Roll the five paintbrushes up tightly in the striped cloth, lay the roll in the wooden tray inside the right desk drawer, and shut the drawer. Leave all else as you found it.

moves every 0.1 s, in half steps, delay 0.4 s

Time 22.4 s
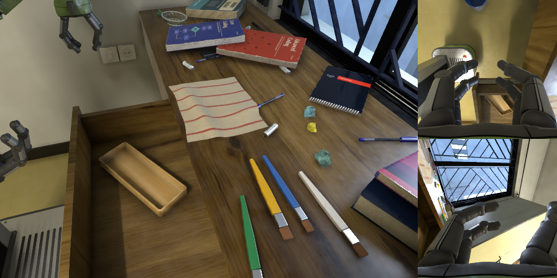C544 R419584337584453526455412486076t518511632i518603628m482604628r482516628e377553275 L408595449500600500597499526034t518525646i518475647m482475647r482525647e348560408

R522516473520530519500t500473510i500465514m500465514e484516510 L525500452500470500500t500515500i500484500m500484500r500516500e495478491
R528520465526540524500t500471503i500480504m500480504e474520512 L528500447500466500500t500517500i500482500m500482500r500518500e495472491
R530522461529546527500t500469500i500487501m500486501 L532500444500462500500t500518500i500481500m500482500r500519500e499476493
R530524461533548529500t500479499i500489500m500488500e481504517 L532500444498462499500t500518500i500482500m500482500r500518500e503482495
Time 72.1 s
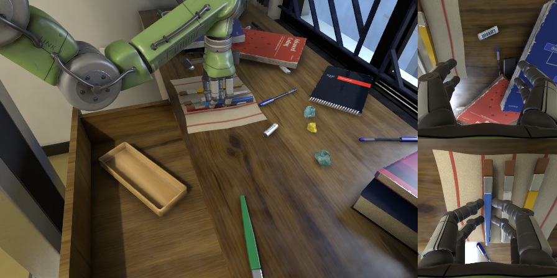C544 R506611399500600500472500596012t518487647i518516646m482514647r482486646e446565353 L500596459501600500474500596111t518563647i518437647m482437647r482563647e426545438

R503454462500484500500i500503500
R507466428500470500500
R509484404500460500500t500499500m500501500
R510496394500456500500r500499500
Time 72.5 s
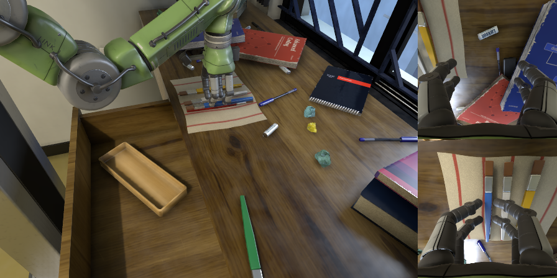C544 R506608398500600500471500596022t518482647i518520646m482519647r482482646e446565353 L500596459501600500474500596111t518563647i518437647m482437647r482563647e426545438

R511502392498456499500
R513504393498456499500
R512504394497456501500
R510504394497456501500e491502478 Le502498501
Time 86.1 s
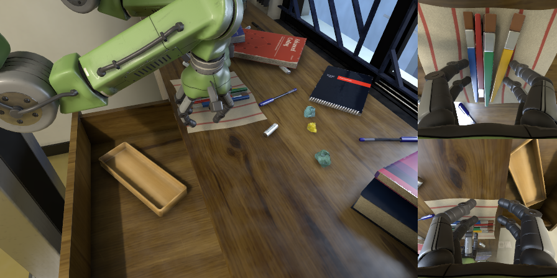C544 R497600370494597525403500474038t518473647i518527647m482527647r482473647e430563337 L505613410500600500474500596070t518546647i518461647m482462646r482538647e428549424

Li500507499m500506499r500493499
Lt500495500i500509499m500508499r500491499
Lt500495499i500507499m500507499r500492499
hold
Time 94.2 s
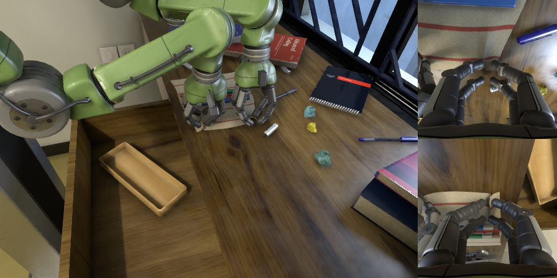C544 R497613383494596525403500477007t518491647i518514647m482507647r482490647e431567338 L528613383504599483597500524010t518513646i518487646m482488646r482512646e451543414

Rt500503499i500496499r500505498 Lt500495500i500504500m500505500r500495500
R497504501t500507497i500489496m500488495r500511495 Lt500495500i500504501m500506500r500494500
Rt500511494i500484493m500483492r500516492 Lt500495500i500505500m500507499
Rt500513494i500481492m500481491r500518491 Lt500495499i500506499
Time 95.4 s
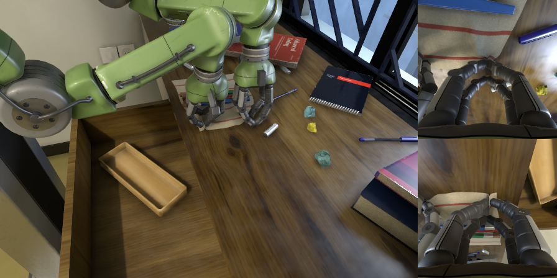C544 R497612383493597525403500477000t518496648i518512648m482504648r482494648e432567339 L528613383504599483597500524000t518503647i518493647m482495648r482505648e451543414

R498480508 L496480507
R497488505r500511495 L497488505t500493496i500511495m500513494r500487494
R499494502 Lt500492496i500512495m500514493r500486493
Lt500491496i500514495m500516493r500484493
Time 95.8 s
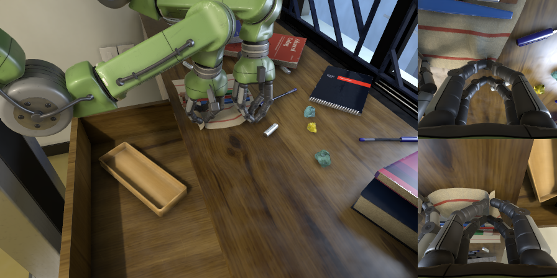C544 R497610385493596526403500477000t518496648i518512648m482504648r482493648e432567339 L527611384504598483597500524000t518504647i518493647m482494648r482505648e450543415

Lt500490496i500515494m500517492r500483492
Lt500489495i500516493m500518491r500482491
Li500516492m500519491r500481491
L497498501
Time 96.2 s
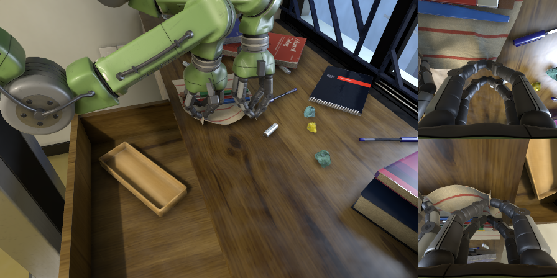C544 R497607386494596526403500476000t518496648i518512648m482504648r482493648e432566339 L527608385504598483597500524000t518504647i518493647m482494648r482505648e450543415

Lt500488494
Li500516492
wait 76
R496484513500506500500 L495488511500506500500
R496470527500510500500 L493476523500512500500
R493462537498512499500 L491468531498512499500
R493462541500510500500 L489470535498510499500
R492464543500506500500 L491470536498506499500
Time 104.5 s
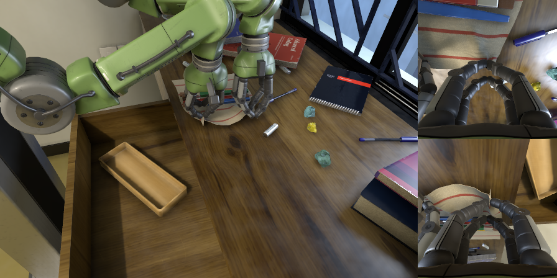C544 R497607385494596526403500477000t518496648i518512648m482504648r482493648e432566339 L527608385504598483597500524000t518504647i518493648m482495648r482505649e450543415

R491468545 L492472539
R490474547 L494478539497500501500t500500499i500502499m500501498r500499498
R491480549 L493484541t500501499i500501499m500500498r500500498
R490486547 L492488539t500501499
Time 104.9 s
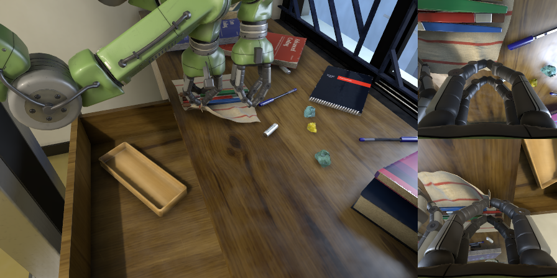C544 R496600392496597526401500484000t518496648i518512648m482504648r482493648e435565341 L526603391503598482599500516000t518504647i518493648m482495648r482505649e448543418

R491488540 L493488532498500499500t500497498i500505497m500505497r500495497
R495492524 L493494519t500495498i500507497m500507497r500493497
hold
hold
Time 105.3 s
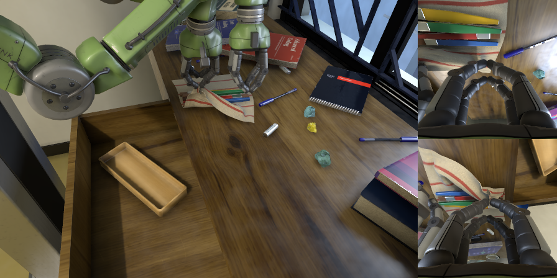C544 R495595402496597525401500485000t518496648i518512648m482504648r482493648e438563345 L525598399503598481599500515000t518506647i518492648m482493648r482507648e447543422

Lt500496498
hold
Lt500497498
hold
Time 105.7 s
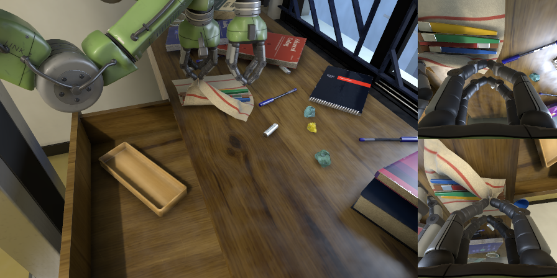C544 R494594408496597525401500485000t518496648i518512648m482504648r482493648e440563348 L524597404503598480599500515000t518505647i518493647m482494647r482506647e445543424

Lm500506497r500494497
R499502488 L500498491t500499499i500502498m500502498r500497498
R502506470 L504500478502500501500t500509500i500492500m500492500r500508500
R504512455 L507502463t500518500i500482500m500482500r500518500
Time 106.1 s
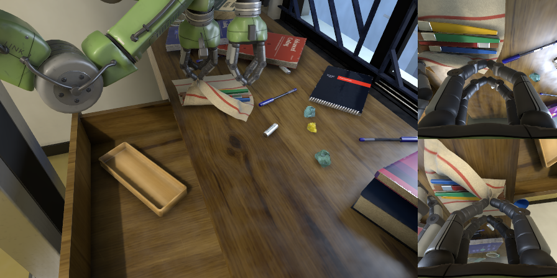C544 R494594408496597526401500485000t518496648i518512648m482504648r482493648e440563348 L524597404503598480599500515000t518505647i518493647m482494647r482506647e445543424

R506516447 L509502455503500499500t500519500i500481500m500481500r500520500
R507522445 L509504455503500499500t500512500i500487500m500486500r500514500
R506526447 L510508458
R505534453 L510512462t500501500m500498500r500502500
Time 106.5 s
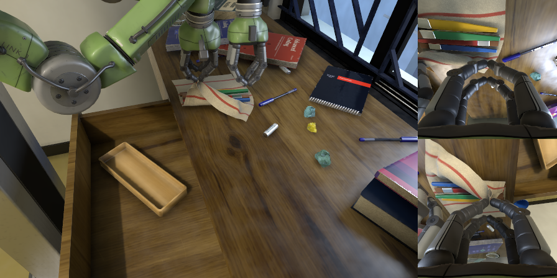C544 R494594405496597526401500485000t518496648i518512648m482504648r482493648e439563347 L524597402503598480599500515000t518508646i518492646m482492646r482507646e446543423

R504538460 L509516464500500500500
R504540464 L510518467t500499500r500499500
R503538470 L509518469501500498500m500501500
R503532477 L507516472501500498500i500501500
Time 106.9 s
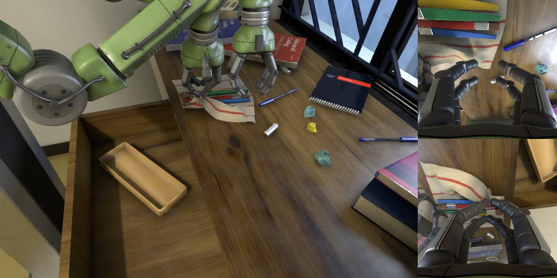C544 R496599394496596526401500485000t518496648i518512648m482504648r482493648e435565342 L527599392503598482599500515036t518526646i518475646m482474646r482526647e449541419

R500526482 L505514476
R501518489 L503508484
L500504496
hold
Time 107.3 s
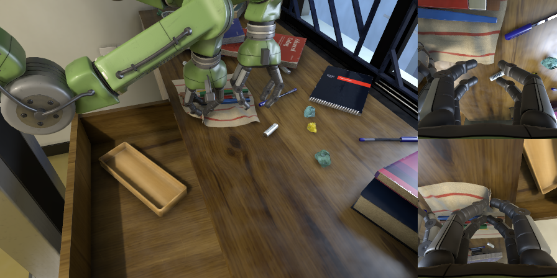C544 R497607386495596526401499485000t518496648i518512648m482504648r482493648e432567339 L529603385502598482599500515036t518526646i518474646m482474646r482526647e453539415

L497498501
hold
R496498500501500494500
R496498500503500486500
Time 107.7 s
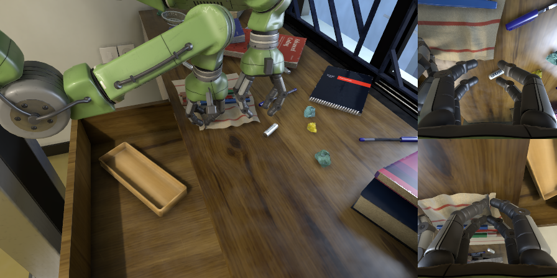C544 R498612383496597526401499485000t518496648i518512648m482504648r482493648e431567338 L531605381503598483599500515035t518525646i518475646m482475646r482525647e454538413

R494498499503500479500 L495502502
R491498500503500475500 L488510501
R491498500503500470500 L485516499
R493498501504500469500 L485518499
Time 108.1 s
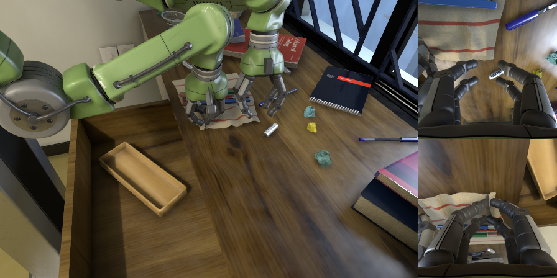C544 R498611383497597526401501485000t518496648i518512648m482504648r482493648e430567338 L531605381503598483599500515035t518525646i518475646m482475646r482525647e454538413

R494498499504500473500 L485518499
R496498500503500479500i500488496m500488495r500512495 L487520500
R497498501504500488500i500489496m500489495r500511495 L492520498
R497498501503500495500 L494522499
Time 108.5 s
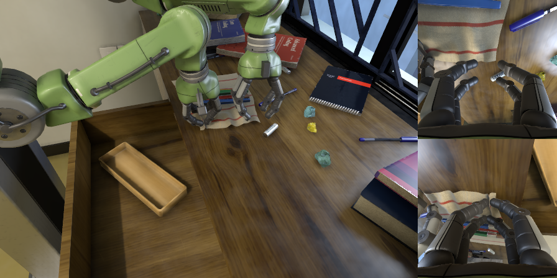C544 R497611383517594528404522485000t518496648i518512648m482504648r482493648e417568332 L529608381503598483599500515035t518525646i518475646m482475646r482525647e452540413

L497516501
hold
L497502501
hold
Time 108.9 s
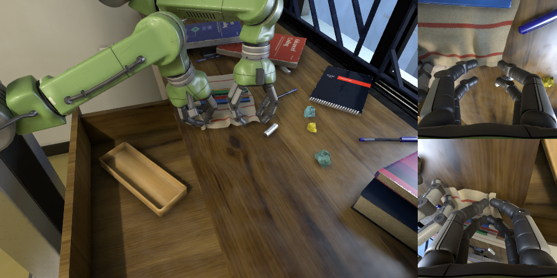C544 R497611383528591531407534486000t518496648i518512648m482505648r482493648e412568329 L527612381503598483599500515035t518525646i518475646m482475646r482525647e451542413

Li500500501
Lt500496500i500504501m500505500r500495500
L496502500500500500500
Lt500496500i500505500r500495500
Lt500496500i500505500m500505500r500495500
Lt500496500i500505500r500495500
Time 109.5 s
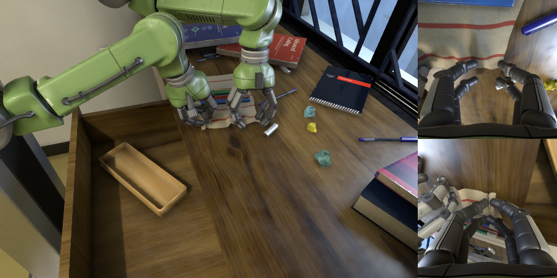C544 R497611383529591531407534486000t518496648i518512648m482505648r482493648e411568329 L527613381503598483599500515035t518525646i518475646m482475646r482525647e452542413

Lt500496500i500505500m500505500r500495500
Lt500496500i500505500m500505500r500495500
Lt500496500i500505500m500505500r500495500
Lt500496500i500504500m500505500r500495500
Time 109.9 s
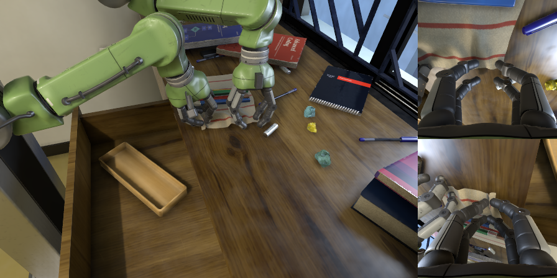C544 R497611383529591531407534486000t518496648i518512648m482505648r482493648e411568329 L527613381502598483599500515025t518519646i518478646m482481646r482519647e451542413

Lt500496500i500504500m500505500r500495500
Lt500496500i500504500m500505500r500495500
Lt500496500i500504500m500505500r500495500
Lt500496500i500504500m500505500r500495500
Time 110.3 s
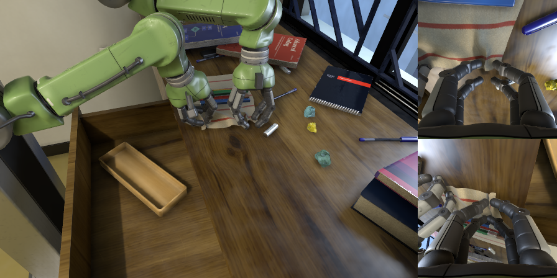C544 R497611383529591531407534486000t518496648i518512648m482505648r482493648e412568329 L527613381503598483599500515017t518515646i518483646m482486646r482514647e451542413

Lt500496500i500504500m500505500r500494500
Lt500495500i500504500m500505500r500494500
Lt500495500i500504500m500506499r500493499
Lt500495500i500505500m500507499
